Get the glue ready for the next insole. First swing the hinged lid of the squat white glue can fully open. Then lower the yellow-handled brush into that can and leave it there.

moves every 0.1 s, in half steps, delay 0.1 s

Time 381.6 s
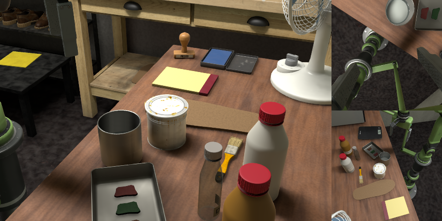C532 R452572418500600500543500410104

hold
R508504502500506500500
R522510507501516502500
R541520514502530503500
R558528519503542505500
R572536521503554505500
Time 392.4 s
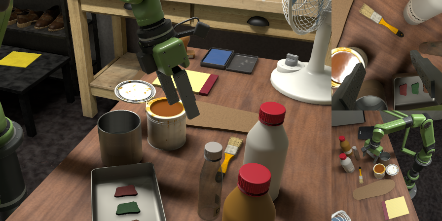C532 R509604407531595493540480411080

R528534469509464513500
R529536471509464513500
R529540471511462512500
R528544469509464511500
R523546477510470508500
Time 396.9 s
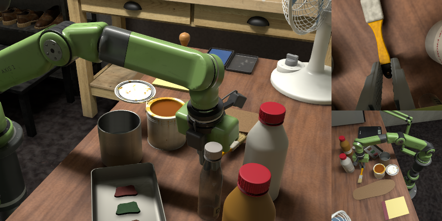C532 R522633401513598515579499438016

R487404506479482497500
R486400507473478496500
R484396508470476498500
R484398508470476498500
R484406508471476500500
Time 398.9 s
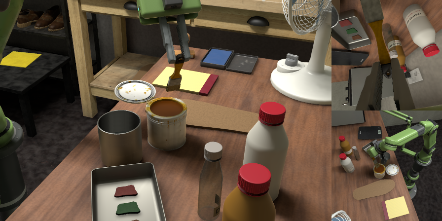C532 R506582408518574435597497523016

R497520502
R498508501497498502500
hold
hold
R498520504
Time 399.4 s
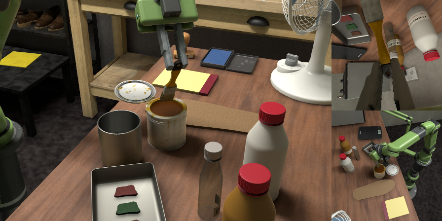C532 R505585409518570430596503527016

R497540509
R497558517
R496564519
R495566521
R495564518
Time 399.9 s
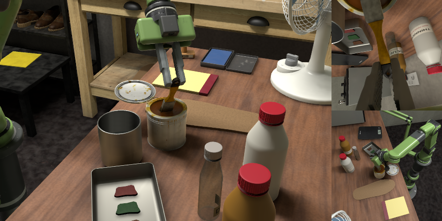C532 R505597412518569430596503527016

R496556515
R496546512500500500500
R497532509
R497522507
R499512503
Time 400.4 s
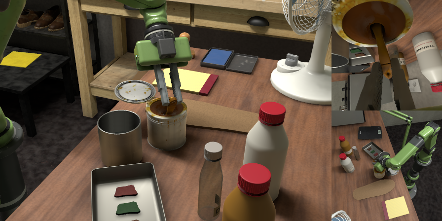C532 R504609415518569430596503527016

hold
R500502500
hold
hold
hold
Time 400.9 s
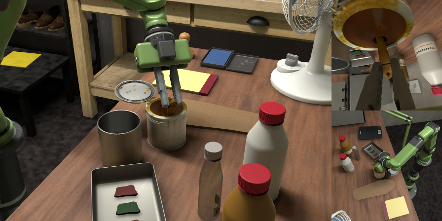C532 R504610416518570430596503527016

R500502500500500500518
hold
hold
hold
R500498500
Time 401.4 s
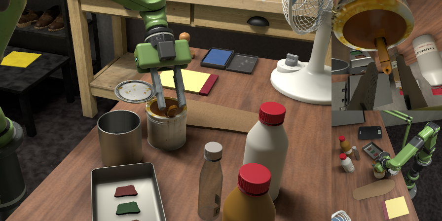C532 R504610416518570431596503527032

hold
R499492503
R496480512
R495462521
R495448525
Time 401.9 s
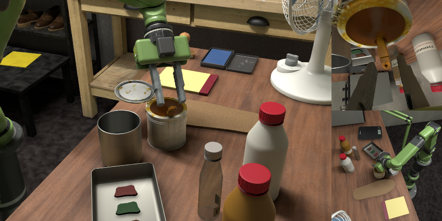C532 R503607417518570430596503527034

R495438528
R493430526
R495428521
R496436515
R498454511
